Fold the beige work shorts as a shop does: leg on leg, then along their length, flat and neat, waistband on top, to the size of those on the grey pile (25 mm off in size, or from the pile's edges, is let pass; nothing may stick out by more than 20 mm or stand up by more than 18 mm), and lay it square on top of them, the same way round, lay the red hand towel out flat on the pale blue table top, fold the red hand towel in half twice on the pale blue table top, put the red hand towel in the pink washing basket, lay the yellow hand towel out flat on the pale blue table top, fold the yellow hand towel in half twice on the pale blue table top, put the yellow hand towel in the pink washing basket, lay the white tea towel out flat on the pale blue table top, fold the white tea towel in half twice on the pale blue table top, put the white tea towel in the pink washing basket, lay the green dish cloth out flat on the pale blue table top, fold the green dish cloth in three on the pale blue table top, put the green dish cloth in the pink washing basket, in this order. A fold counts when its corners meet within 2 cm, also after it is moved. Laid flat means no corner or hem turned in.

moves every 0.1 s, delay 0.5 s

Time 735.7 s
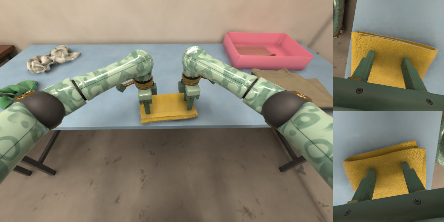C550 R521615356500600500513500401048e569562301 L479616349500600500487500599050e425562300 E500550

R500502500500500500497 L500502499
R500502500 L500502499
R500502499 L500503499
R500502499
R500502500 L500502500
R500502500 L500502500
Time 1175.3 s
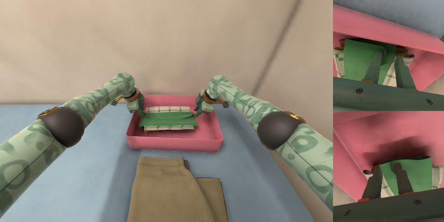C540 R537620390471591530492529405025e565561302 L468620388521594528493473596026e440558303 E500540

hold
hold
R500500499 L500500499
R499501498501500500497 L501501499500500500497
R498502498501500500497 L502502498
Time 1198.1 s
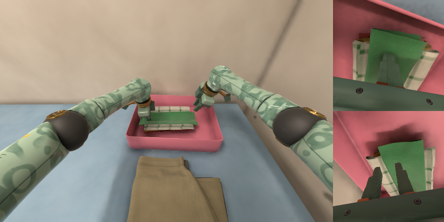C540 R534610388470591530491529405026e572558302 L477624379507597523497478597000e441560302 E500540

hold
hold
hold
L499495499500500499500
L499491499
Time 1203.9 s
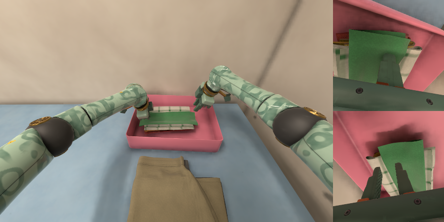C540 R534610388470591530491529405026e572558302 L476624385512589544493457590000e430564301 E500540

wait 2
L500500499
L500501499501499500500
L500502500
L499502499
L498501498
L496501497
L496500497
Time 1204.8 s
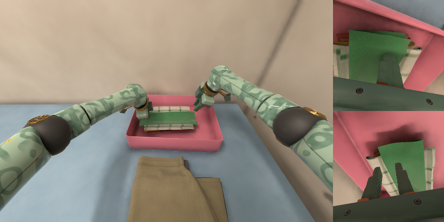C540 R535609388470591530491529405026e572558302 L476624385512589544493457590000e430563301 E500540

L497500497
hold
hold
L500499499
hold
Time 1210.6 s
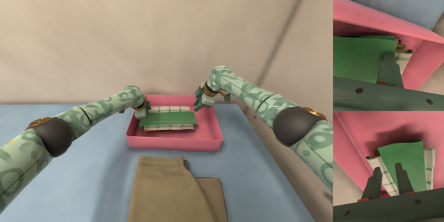C540 R534609388470591530491529405026e572558302 L474625390513586550491451587000e430565301 E500540

L495501499
L495502499
L495503500
L495503500
L496502499
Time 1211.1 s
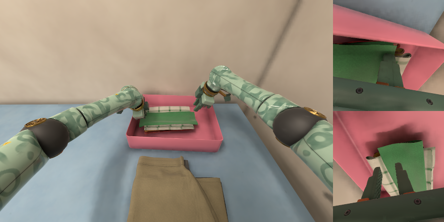C540 R535609388470591530491529405026e572558302 L471625390513585551491450586000e427565300 E500540

L497501499
L498501499
hold
hold
hold
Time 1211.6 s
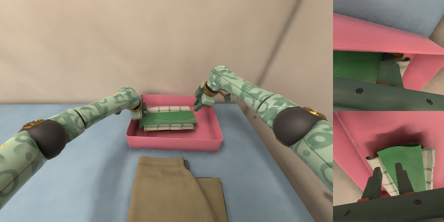C540 R534609388470591530491529405026e572558302 L468627390513585551491450586000e426566300 E500540

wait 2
L500496499
L499493499499500500500
L499489498498500500500
L499487496497500500500
L500487495497501500500e496490502
L501488495496501500500
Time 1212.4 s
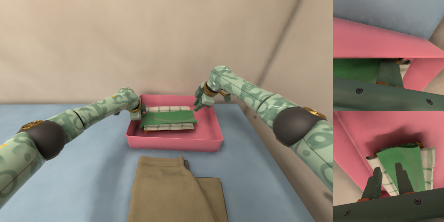C540 R535609388470591530491529405026e572558302 L468627390513585551491450586000e425566300 E500540

L504489493496500500500
L507490493496500501500
L507493493496501501500
L506495495
L504497497499500500500
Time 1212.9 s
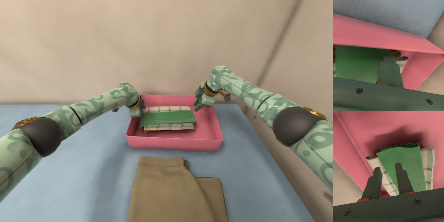C540 R535610388470591530491529405026e572558302 L467622388513587547492454588000e424562301 E500540

hold
L500499499
hold
hold
R497501498500500499497
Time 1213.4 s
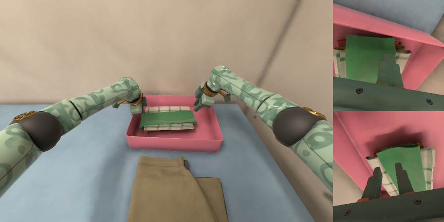C540 R534610388470591530491529405026e572558302 L470618385512590541493459591000e425560301 E500540

R494502497500500498492
R490505496501499496500
R488507495501499495494
R487508495500500495500
R489508495500500496496
R492509496500500496500
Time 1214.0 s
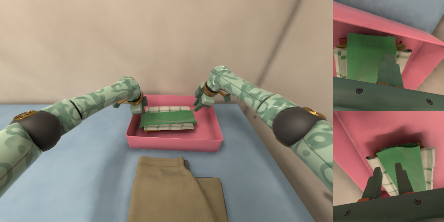C540 R534610388471591530492529405017e572558302 L470618385512590541493459591000e425560301 E500540

R493510497500500496500
R493511497501500496500
R494512497501500497494
R495513497500500498500
R497514498500500498500
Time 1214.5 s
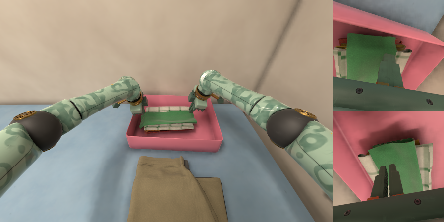C540 R528614386477593530494530405006e569559302 L470618385512590541493459591000e425560301 E500540

R498512499500500498500
R499509499
R499504499
hold
hold
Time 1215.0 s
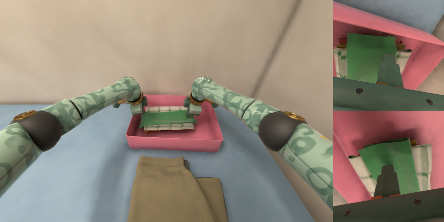C540 R525620384483594531496531405000e565561302 L470618385512590541493459591000e425560301 E500540

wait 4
R501500498
R501500497
R501500497
R500499497
R500499496
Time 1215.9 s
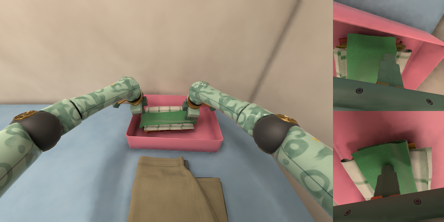C540 R524625384485594531497531405000e562563302 L470618385512590541493459591000e425560301 E500540

R501499496
R501500497
R501500497
hold
R500499498
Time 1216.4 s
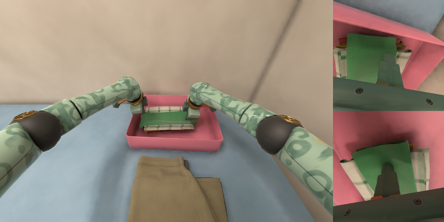C540 R524625383485594531497531405000e565564302 L470618385512590541493459591000e425560301 E500540

hold
hold
hold
hold
R500497500 L500498499500503501500
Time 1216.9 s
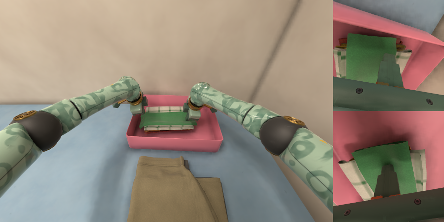C540 R525625382485594531497531405000e567564301 L470618385512590541493459591000e425560301 E500540

R500495499 L500497500499506503500
R500492499 L500496500499510504500
R501491499500500501500 L501495500500513505500
R501490499 L500494500500514505500
R500491499500500502510 L500494501500514505510
R500491500500500503509 L501494501500514505509
R502492500500500504503 L501494501500514504508
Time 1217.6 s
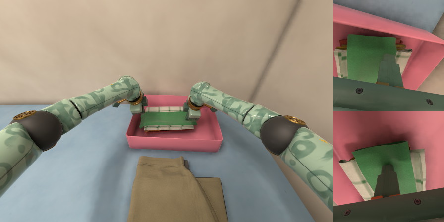C540 R525624382485594531497531405000e567564301 L470617385512591540497460592000e426560301 E500540

R504492501499500505500 L501494501499515504500
R505492501499500506507 L501494502499515504507
R507492501499500505500 L501493502500514504500
R508493501500500505506 L502493502500514504506
R509494502500500505500 L501493502500515504500
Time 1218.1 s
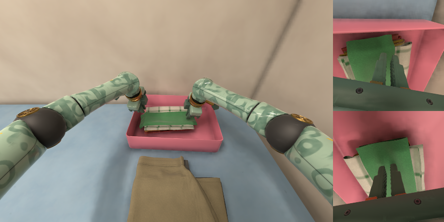C540 R525619381482593531496530405008e570562301 L471615386513592537524461589008e428558302 E500540

R510495502499500505504 L502493502500514503503
R509495502499500504500 L501494503500511503500
R506496502500500503500 L501495502500508502500
R503498501500500502500
L500499500500501501500
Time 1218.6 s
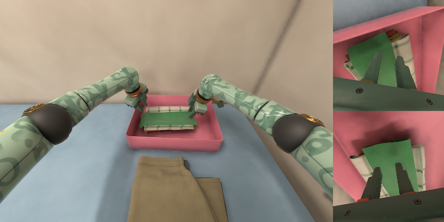C540 R529615382472591530493529405026e575562301 L471611387515594532552465578027e435555303 E500540

hold
hold
hold
R500499499
hold
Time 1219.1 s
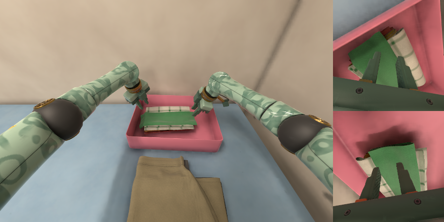C540 R532613384467590529491528404030e576562300 L472609388516594529565467569030e439553304 E500540

hold
R501495499500500498503 L499496498500497499503
R501490499500500496507 L497493496500493499508
R502484498501500494500 L494489493500489499500
R503480495501500493505e507485502 L492486491499485499505
R505479493501501493500 L490484489499484498500e473493499
R505479491500501492505 L490484487499484498505e473491498
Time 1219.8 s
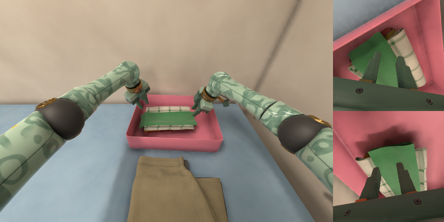C540 R532613383467590529491527404030e576561300 L472609389516594529565468569031e439553304 E500540

R505480490500500492500 L488485485499484498500
R506480488500500492505 L487485483498484499505
R507480486501500492500 L486484482498484499500
R507480486501500493505 L486484481499484498505
R507482485500500493500 L485485480499484498500
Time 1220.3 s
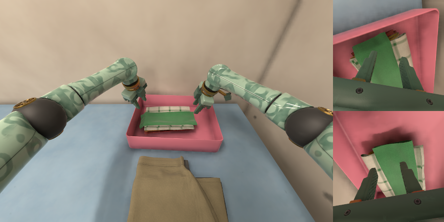C540 R534604381478593530494529405047e580555301 L468603384511594532546467583048e425551303 E500540

R507482484500500492504 L484485479498484499504
R508482483500500493500 L484485479498486499500
R509482482499501495504 L484484478499490499504
R511483479 L483484475498494499500
R514484476499500499504 L481485473498498500504
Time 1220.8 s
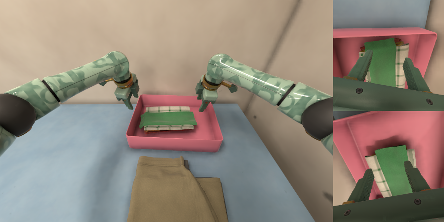C540 R537594375491595531498531405057e586548300 L461595375505595532518467593058e412547300 E500540

R518484472498500500500 L479485471498500500500
R522485469498500500505 L478485468498501500504
R525484466498500500500 L476484466498500500500
R528485463498500500504 L475484464498500500504
R530486461498500500500 L474484462
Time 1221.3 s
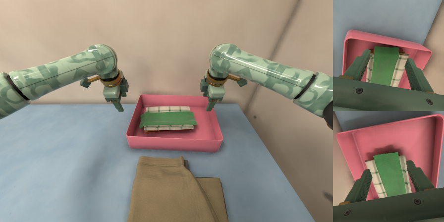C540 R542585364500595531500531405069e594542296 L452587363501595530499470595070e399541294 E500540

R530487460497500501500 L474486462498501500500
R525489466 L477488468
R518492475498500500500 L483491477498500500500
R510496487 L491495488
R504499496 L497498496499500500503
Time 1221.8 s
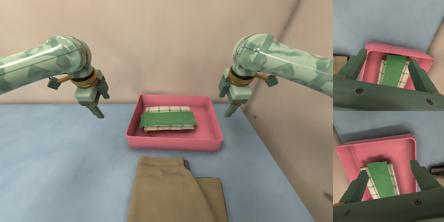C540 R555578347501596529500529404078e611537285 L439580346500596528499472596078e383537281 E500540

hold
hold
hold
hold
hold
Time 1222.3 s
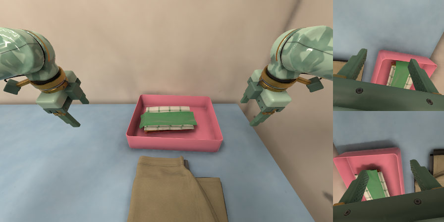C540 R564574334500596527500527404078e620535276 L431576333501596527499473596078e375536273 E500540

hold
hold
hold
hold
hold
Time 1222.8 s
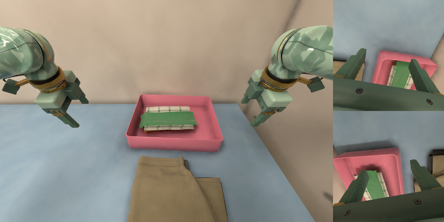C540 R564574334500597526500526403078e620535276 L430575333500597526499474597081e375535273 E500540

hold
hold
hold
hold
hold
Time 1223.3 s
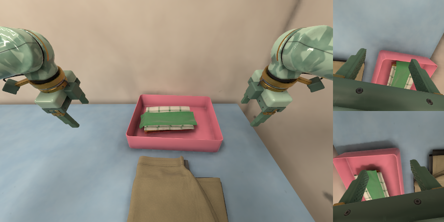C540 R564574334500597526500526403078e620535276 L430575333501597526499474597081e375535273 E500540

done
